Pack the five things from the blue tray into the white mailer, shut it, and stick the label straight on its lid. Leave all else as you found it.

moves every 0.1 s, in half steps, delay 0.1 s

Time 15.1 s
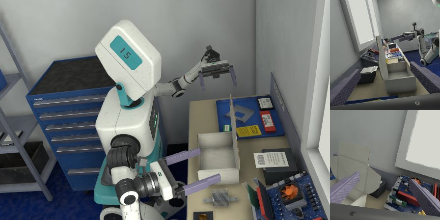C535 R501679424593507536536496407128e428749401 L524685544500507400400504500128e470730628

hold
R500496500 L500496500
R500484500e500484500 L500484500e500484500
R500468500e500468502 L500468500e500466500
R500454500e500454498 L500454500e500456500
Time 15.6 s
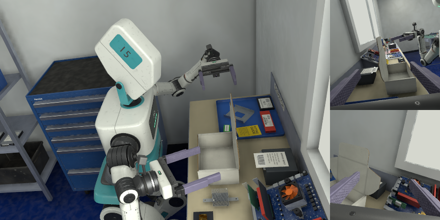C535 R501676424593507536536496407128e428747400 L524682544500507400400504500128e471729628

R500448500e501448490 L500448500e504452500
R500452500e501452494 L500452500e502456500
R500458500e500458500 L500458500e500458500
R500460500e500460502 L500460500e498460500
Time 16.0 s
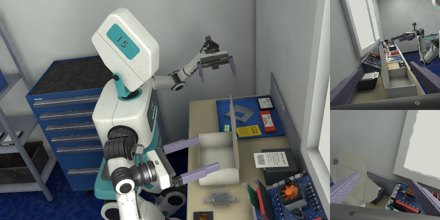C535 R501664424593507536536496407128e428734399 L524670544500507400400504500128e471716628

R500460500e500460500 L500460500e500460500
R500462500e500462502 L500462500e500462500
R500464500e500464504 L500464500e498462500
R500474500e498474514 L500474500e494468499
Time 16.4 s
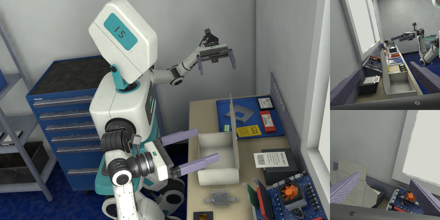C535 R501656424593507536536496407128e428726399 L524661544500507400400504500128e471708628

R500488500e499488512 L500488500e494484499
hold
hold
hold
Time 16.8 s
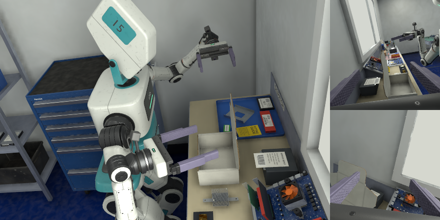C535 R501655424593507536536496407128e428724401 L524660544500507400400504500128e470706628

hold
L517522496510500501469
L535548490522500500500
L550564487530500499500
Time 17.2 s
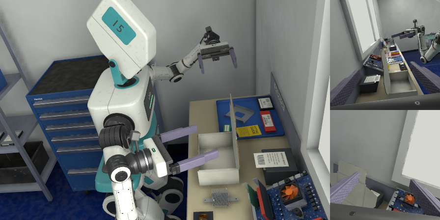C535 R501654424593507536536496407128e428724401 L528665543500515401400504501128e473704627

L554572486534500500500
L558574486536500500500
L558576486536500500500
L558576486536500500500
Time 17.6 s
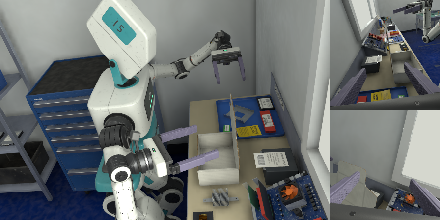C535 R501654424593507536536496407128e428724401 L540681540499540408400503503097e483697622

L558576488536498500500
L558574488536498500500
L558576488536500500500
L558574488536500500500
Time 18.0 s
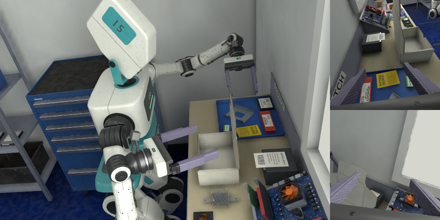C535 R501654424593507536536496407128e428724401 L551696537498560420400502504097e490693616

L558574488536498500500
L557574490536498500500
L555570490536500498500
L545556491528500499500
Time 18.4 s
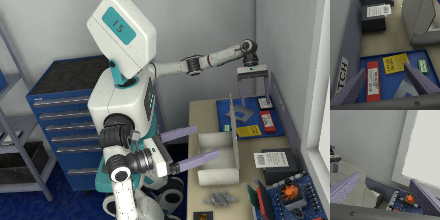C535 R501654424593507536536496407128e428724401 L565714535497581442400500505097e501684601

L533540494520500498500
L518522498
L506506499504498498500
hold
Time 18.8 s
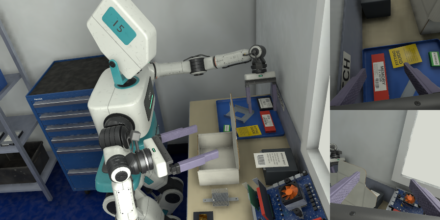C535 R501654424593507536536496407128e428724401 L569720534498587450400500504097e504682595

hold
L500522500
L502546502498502500500
L504556502
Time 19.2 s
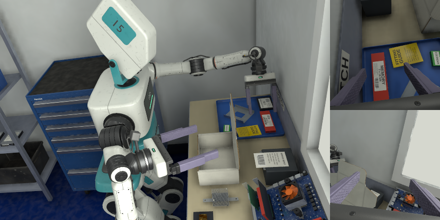C535 R501654424593507536536496407128e428724401 L569723534498587450400500504097e503683595

L504552500500502500500
L502544498
L500534500
L500518500
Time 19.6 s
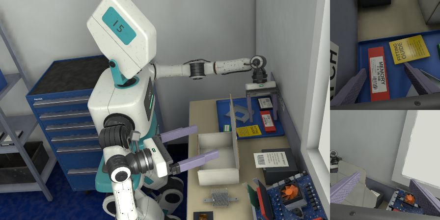C535 R501654424593507536536496407128e428724401 L570734534497587450400500506097e502688594

hold
L500500500
L500500500500500500460
L500500500500500500460
L500500500500500500460
hold
